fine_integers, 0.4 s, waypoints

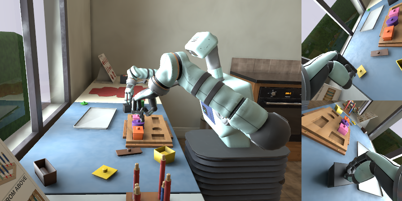R 525 -338 859, -3 5 -100, 41 91 3, 10, tips 13 27 104, 20 50 106, 5 50 105. L 475 354 1001, 0 0 -100, -87 49 0, 0, tips 18 -37 68, 14 -41 105, 5 -37 63. Base. Camera 511 1026 1247, -8 -96 -26, -100 7 5
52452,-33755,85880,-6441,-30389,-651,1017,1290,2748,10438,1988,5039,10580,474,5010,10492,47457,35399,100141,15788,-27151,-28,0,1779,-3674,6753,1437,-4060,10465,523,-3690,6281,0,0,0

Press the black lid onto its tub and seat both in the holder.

52431,-33750,84610,-6417,-30360,-637,0,1286,2949,10435,1978,4862,10495,540,4905,10427,47574,35321,100122,15785,-27147,-47,0,1776,-3683,6755,1357,-4128,10432,521,-3689,6272,-11,-12,-6
